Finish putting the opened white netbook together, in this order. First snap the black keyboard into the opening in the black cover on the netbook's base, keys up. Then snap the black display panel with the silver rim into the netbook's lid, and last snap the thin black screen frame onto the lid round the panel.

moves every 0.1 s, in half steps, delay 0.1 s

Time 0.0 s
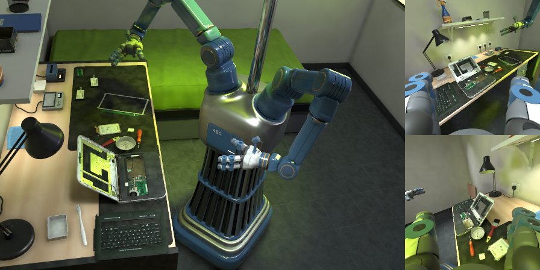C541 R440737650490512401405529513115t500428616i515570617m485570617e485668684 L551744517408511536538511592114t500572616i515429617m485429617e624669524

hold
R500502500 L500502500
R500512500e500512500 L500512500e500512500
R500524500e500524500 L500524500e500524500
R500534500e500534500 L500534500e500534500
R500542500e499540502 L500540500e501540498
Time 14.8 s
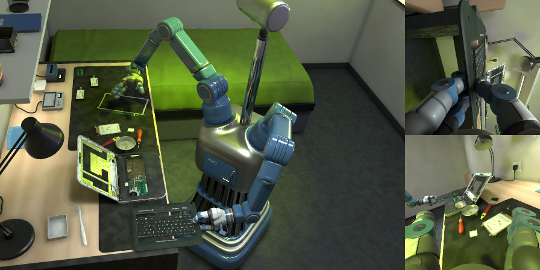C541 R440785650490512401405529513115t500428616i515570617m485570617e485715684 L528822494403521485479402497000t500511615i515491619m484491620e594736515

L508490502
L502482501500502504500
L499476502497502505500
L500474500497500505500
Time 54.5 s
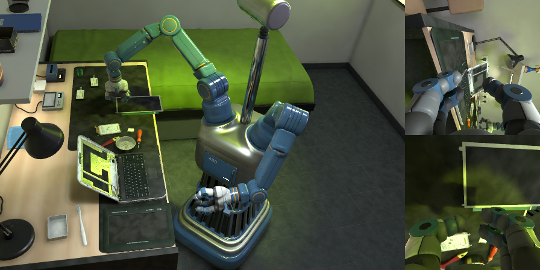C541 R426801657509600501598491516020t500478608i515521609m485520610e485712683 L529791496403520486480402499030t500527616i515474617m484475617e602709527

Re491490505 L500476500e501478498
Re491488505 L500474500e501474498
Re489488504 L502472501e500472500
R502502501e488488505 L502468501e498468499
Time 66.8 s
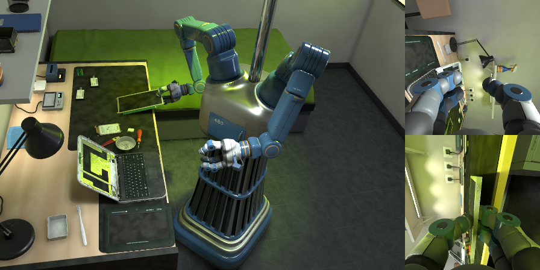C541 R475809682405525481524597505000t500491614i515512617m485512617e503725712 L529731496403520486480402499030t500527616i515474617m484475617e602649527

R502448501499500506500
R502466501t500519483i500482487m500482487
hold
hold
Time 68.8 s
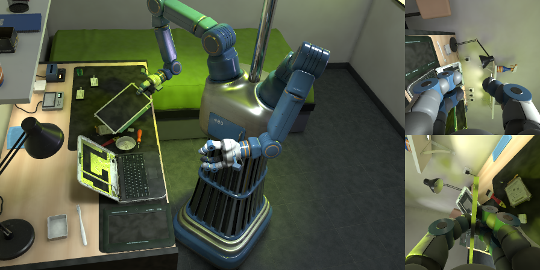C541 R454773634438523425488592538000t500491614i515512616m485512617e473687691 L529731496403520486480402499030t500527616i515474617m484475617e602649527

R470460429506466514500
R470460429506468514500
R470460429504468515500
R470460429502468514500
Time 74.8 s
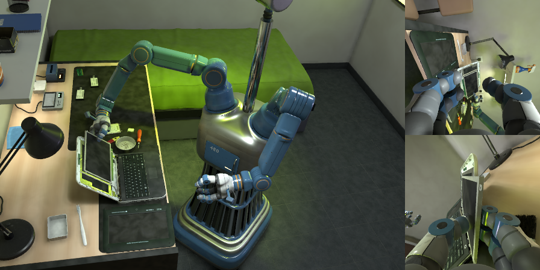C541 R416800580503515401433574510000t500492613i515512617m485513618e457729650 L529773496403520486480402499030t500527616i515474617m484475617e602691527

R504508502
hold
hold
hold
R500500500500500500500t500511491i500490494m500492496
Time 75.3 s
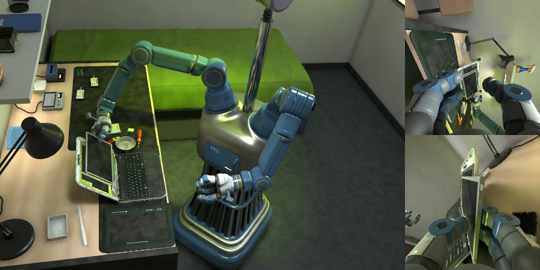C541 R417801580503516401433574510000t500492613i515512617m485513618e457729651 L529773496403520486480402499030t500527616i515474617m484475617e602692527

Rt500499500i500499500m500499500
Ri500501500m500501500
Rt500499499i500501499m500502499
Rt500499499i500502499m500502499
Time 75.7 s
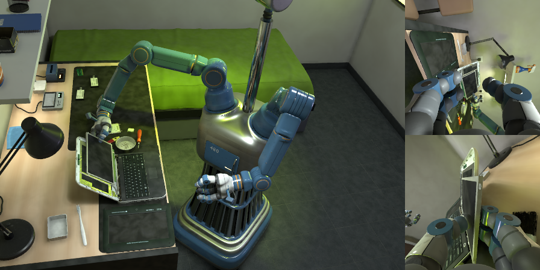C541 R417801580503516401434574510002t500489614i515514618m485514618e457729651 L529773496403520486480402499030t500527616i515474617m484475617e602692527

Rt500498499i500502499m500503499
R499500502t500489501i500509500m500508500
Rt500485502m500509500
Rt500488502
Rt500494502
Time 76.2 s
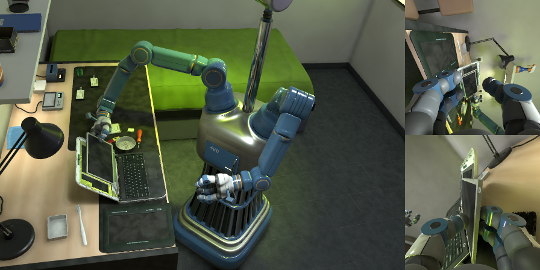C541 R417801580503516401433574510016t500481614i515520617m485520617e457729651 L529773496403520486480402499030t500527616i515474617m484475617e602692527

Rm500502500
hold
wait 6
R497498510
R494500526
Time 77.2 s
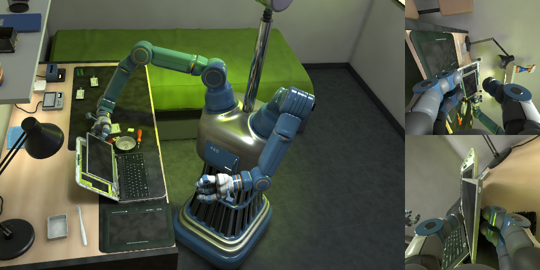C541 R417801581503515401434574510026t500475616i515523617m485524617e457729651 L529773496403520486480402499030t500527616i515474617m484475617e602692527

R492500538
R493500541
R501494534
R513486518e506482519
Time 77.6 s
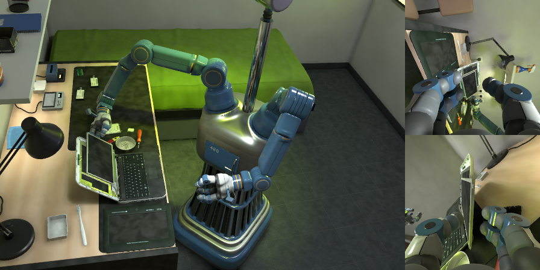C541 R415801588503516401434574510026t500475616i515523617m485524617e457730653 L529773496403520486480402499030t500527616i515474617m484475617e602692527

R525478508
R529476505
R523482498
R515490483
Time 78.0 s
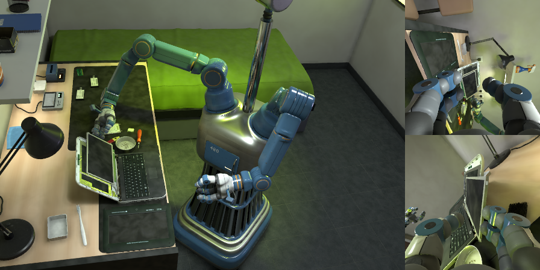C541 R420797590503516401433574510026t500475616i515523617m485524617e459724657 L529773496403520486480402499030t500527616i515474617m484475617e602692527

R510496471
R507500468
R506500470
R507498468
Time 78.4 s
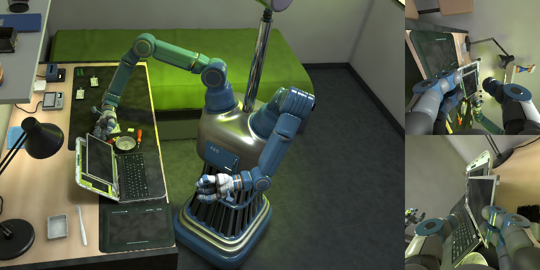C541 R422796585503516401433574510025t500475616i515523617m485522616e459722655 L529773496403520486480402499030t500527616i515474617m484475617e602692527

R507500468m499502501
R507500472
R506500474m499502502
R506500474m499503502
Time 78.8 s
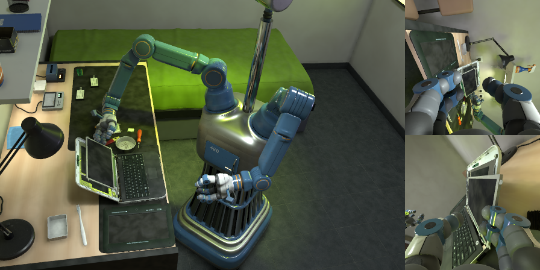C541 R423796580503516401433574510025t500475616i515523617m485522616e459722652 L529773496403520486480402499030t500527616i515474617m484475617e602692527

R506500474
R505500476
R511494483
R516484499500500500500m498502501
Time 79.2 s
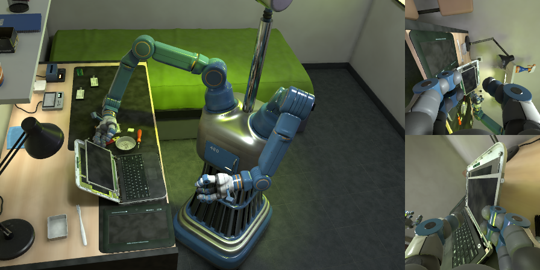C541 R424796575502516401433574511026t500475616i515523617m486523618e458722650 L529773496403520486480402499030t500527616i515474617m484475617e602692527

R518476509504506500500
R520472514513512502500m499500500
R524468510518516504500m500499499
R526468506521518506500
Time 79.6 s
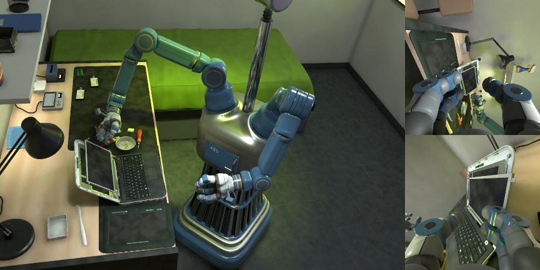C541 R428790577496523403434572519026t500475616i515523617m484525618e461713652 L529773496403520486480402499030t500527616i515474617m484475617e602692527

R524470505524518505500
R524470505524520505500
R520476505518516504500
R512488504
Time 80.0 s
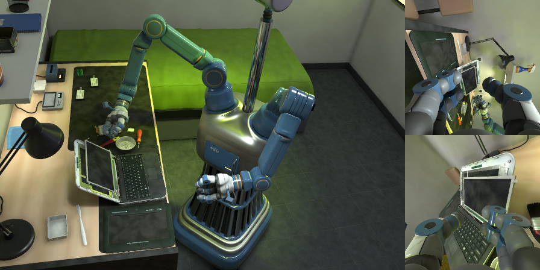C541 R434784578481538410435564541026t500475616i515523617m484524617e470697652 L529773496403520486480402499030t500527616i515474617m484475617e602692527

hold
R497500501501500498500
hold
hold
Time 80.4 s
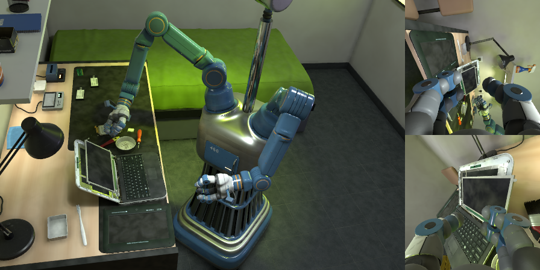C541 R434783578480540411436563543026t500475616i515523617m484524617e472693652 L529773496403520486480402499030t500527616i515474617m484475617e602692527

Rt500496501i500504501m501503501
Rt500479504i500521504m501520504
Rt500458500i500543501m500546500
Rt500445488i500557489m500559487
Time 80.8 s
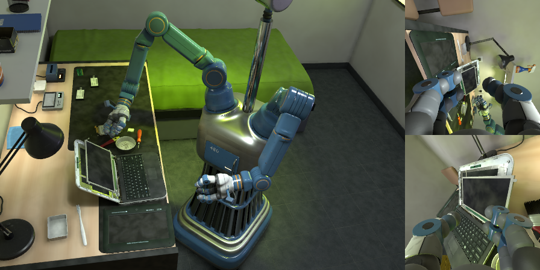C541 R434783578480540411436563543046t500465619i515533620m485533620e472693652 L529773496403520486480402499030t500527616i515474617m484475617e602692527

Rt500452481i500549483m500548483
Rt500468482i500533482m500531482
hold
hold
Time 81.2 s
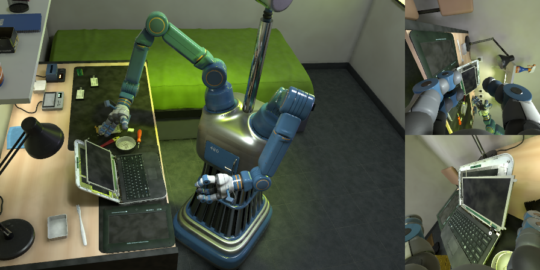C541 R434783578480540411436563543115t500413604i515586607m485586607e472693652 L529773496403520486480402499030t500527616i515474617m484475617e602692527

hold
L484506514490512497500t500495500i500505500m500504501
L470510530479524492500
L463512535476528490500t500497500i500503500m500503500
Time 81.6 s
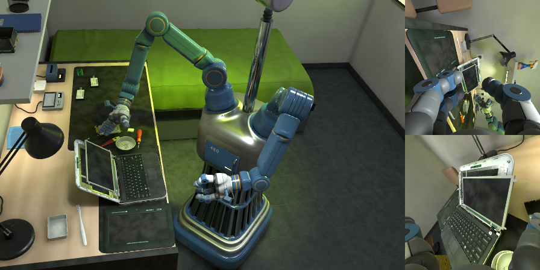C541 R434783578480540411436563543115t500409600i515591603m485591603e472693652 L527774498403521491478403505026t500525616i515476618m484476618e601692527

L463512533478528491500t500494498i500505498m500505498
L466514532478528491500t500499500i500502500m500502500
L469514531477526493500i500501500
L471514532477526493500
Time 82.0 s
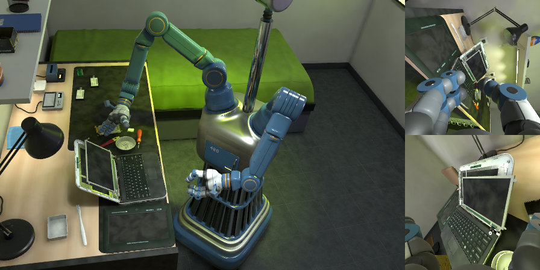C541 R434783578480540411436563543115t500409600i515591603m485591603e472693652 L519777505404527507475407527019t500521616i515480617m484479617e595693527

R501500498502502501500t500503503i500497502m500498502 L472514533477528493500
R499504484510508503500t500505505i500495504m500496504 L473514531474528494500
R498510468520516505500 L474516530474526494500
R499512462526520506500t500504504i500496503 L475516528476526495500
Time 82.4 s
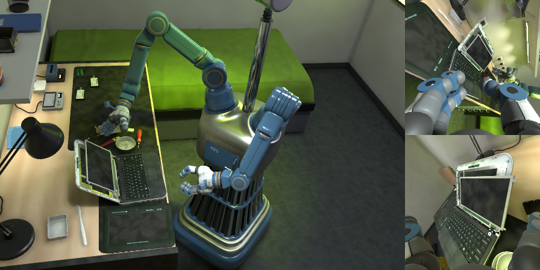C541 R434784577477543413437562547115t500411602i515588605m485589604e473692651 L513780511408534519478414546020t500522616i515480617m484479618e589694528

R499514462529522505500t500503503i500496503 L477516529476528495500
R499514462529522505500 L480516528476528495500
R499514462527522504500m500502498 L480516528476528495500
R499512462527522504500t500508506i500493505m500497502 L481516524476526495500
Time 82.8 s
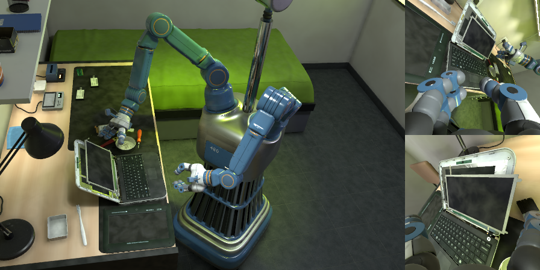C541 R434787567461559430444545569115t500415606i515584608m485587607e475688640 L507784518415543532488427567020t500522616i515480617m484479618e583695529

R498512463527522504500t500501500i500500501m500499500 L481516524477526497500e466504514
R498514463529522505500m500499501 L483514525477528497500
R496514462529522505500t500498498i500501499 L481514524475528497500
R496514462529522505500t500498499i500500499m500498502 L484516523475528497500
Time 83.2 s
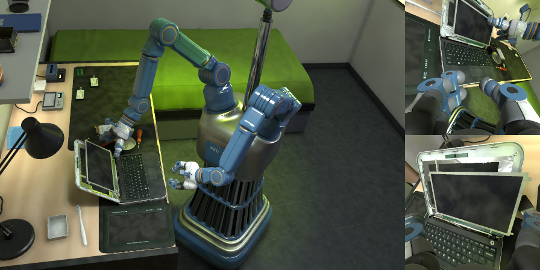C541 R434790558449571450455528585115t500417608i515584610m485586607e482685620 L503788523424552540502441581020t500522616i515480617m484479618e577696532

R496514462529522505500m500497502 L485516522477528497500
R496516462529522505500i500501499 L486516520477528497500
R494514462526522506500 L484516519476528499500
R490512466521518508500 L485514517476528499500
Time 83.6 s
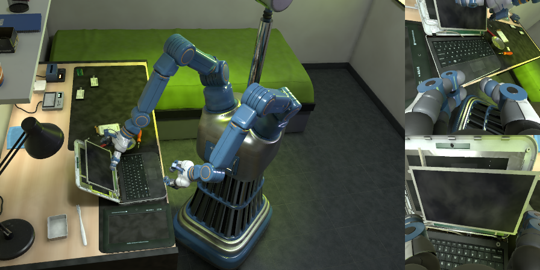C541 R433794550442577475469507595115t500416607i515583609m485583609e499688592 L500792528434561545519456588020t500522616i515480617m484479618e571697535

R486514473514512507500 L485514517476526499500
R479522483507508504500 L485512517476526499500
R477526493 L485512517476528499500
R485518499 L485514513476528499500
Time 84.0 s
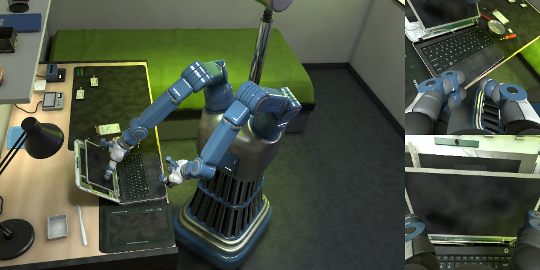C541 R430797545438577486476498597115t500416607i515583609m485583609e517702571 L497794531442568545535470589020t500522616i515480617m484479618e565698539

R496506500 L485512513476528499500
L485510513476528499500
L485510513476528499500
L484512510478528500500
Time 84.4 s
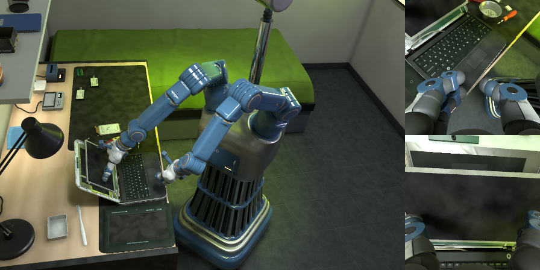C541 R428800545437577486476498597115t500416607i515583609m485583609e515705570 L493797534454578543556488582020t500522616i515480617m484479618e560699543

L487514509479526501500
L489522508482520500500
L493530505488514501500
L496538503e481524502
